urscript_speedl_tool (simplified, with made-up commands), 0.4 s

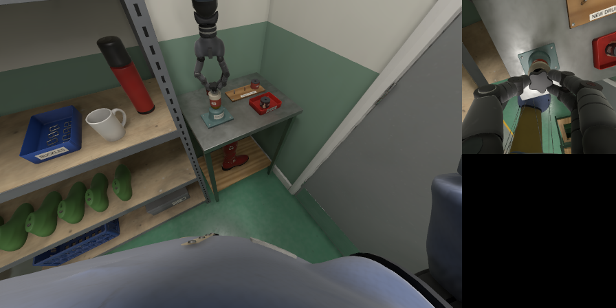R -79 376 644, 0 100 0, 99 0 13, 32, tips 0 -28 176, 15 26 177, -15 27 178. Base. Camera 1395, 0 82 58, 100 0 0

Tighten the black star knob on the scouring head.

speedl(in_tool([0.000, -0.001, 0.000, 0.00, 0.00, 2.05]), a=5)
rq_move(226)
set_thumb([0.000, 0.000, 0.000])
set_index([0.000, 0.000, 0.000])
set_middle([0.000, 0.000, 0.000])
set_base([0.000, 0.000, 0.000])
